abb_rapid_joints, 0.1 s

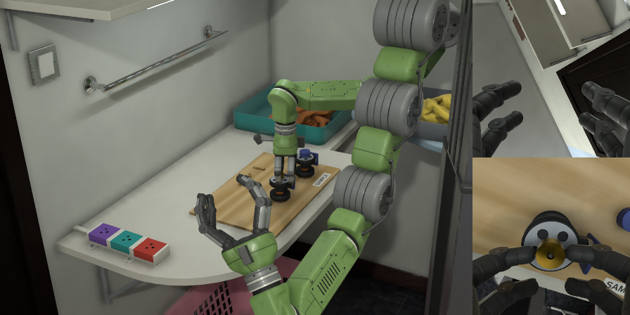R joints -2 -48 67 70 146 107 -121, 348 -189 839, 0 0 -100, -2 -100 0, 26, tips 18 -21 130, 18 21 130, -18 21 130, -18 -21 131. L joints 60 27 -9 55 -115 158 -25, 409 450 1153, 43 -53 73, 89 11 -45, 61, tips 19 39 147, 18 -39 147, -18 -39 147, -18 39 147. Torso joints 808. Base. Camera 233 1407 1697, 14 -89 -44, -99 -14 -4
T_ROB_R: MoveAbsJ [-1.5,-48.1,66.6,70.1,145.9,107.4,-121.5], vmax, fine, tool0;
T_ROB_R: g_MoveTo 26.3;
T_ROB_R: Set_thumb [17.9,-21.4,130.5];
T_ROB_R: Set_index [18.4,20.9,130.4];
T_ROB_R: Set_middle [-18.4,20.6,130.4];
T_ROB_R: Set_ring [-18.4,-20.9,130.5];
T_ROB_L: MoveAbsJ [60.3,26.5,-8.6,55.2,-114.8,158.5,-25.1], vmax, fine, tool0;
T_ROB_L: g_MoveTo 61.3;
T_ROB_L: Set_thumb [18.8,38.5,146.6];
T_ROB_L: Set_index [18.4,-38.8,146.7];
T_ROB_L: Set_middle [-18.4,-38.8,146.7];
T_ROB_L: Set_ring [-18.4,39.0,146.6];
Set_torso [807.9];
Set_base [0.0,0.0,0.0];

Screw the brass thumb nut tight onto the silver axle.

T_ROB_R: MoveAbsJ [0.2,-48.9,68.8,67.8,146.7,105.9,-149.3], vmax, fine, tool0;
T_ROB_R: g_MoveTo 26.2;
T_ROB_R: Set_thumb [17.9,-21.4,130.4];
T_ROB_R: Set_index [18.4,21.4,130.6];
T_ROB_R: Set_middle [-18.4,20.5,130.3];
T_ROB_R: Set_ring [-18.4,-21.0,130.5];
T_ROB_L: MoveAbsJ [60.3,26.7,-8.8,54.9,-115.2,158.9,-25.7], vmax, fine, tool0;
T_ROB_L: g_MoveTo 61.8;
T_ROB_L: Set_thumb [18.8,38.7,146.6];
T_ROB_L: Set_index [18.4,-38.6,146.7];
T_ROB_L: Set_middle [-18.4,-39.4,146.7];
T_ROB_L: Set_ring [-18.4,39.5,146.6];
Set_torso [808.9];
Set_base [-0.1,0.1,0.0];
